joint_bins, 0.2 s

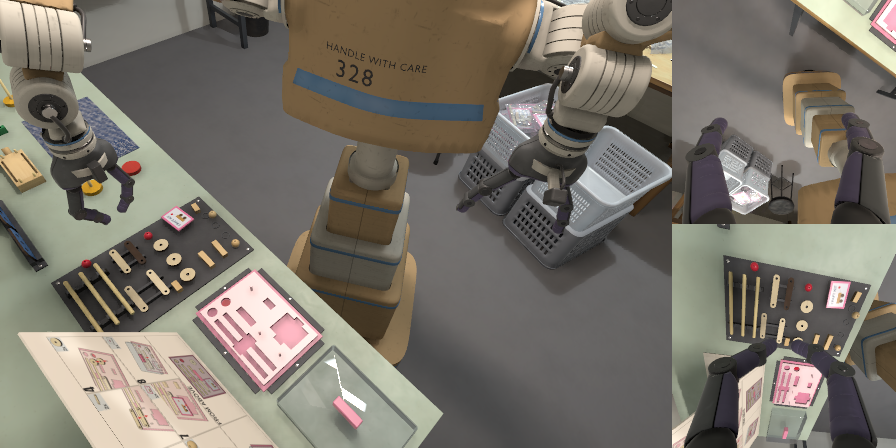R joints 128 48 -137 97 -69 21 -23, 397 -413 192, 0 0 -100, -91 41 0, 15, tips 0 -16 146, 0 16 146. L joints 143 33 -117 129 -66 35 -87, 299 233 290, 0 0 -100, 0 -100 0, 126, tips 0 75 146, 0 -74 147. Torso joints 531. Base. Camera 751 17 757, -61 -8 -79, -22 97 8

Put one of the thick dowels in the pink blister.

128 128 128 128 128 128 128 31 128 128 128 128 128 128 128 128 128 128 128 128 128 255 128 128 128 128 128 128 128 130 129 136
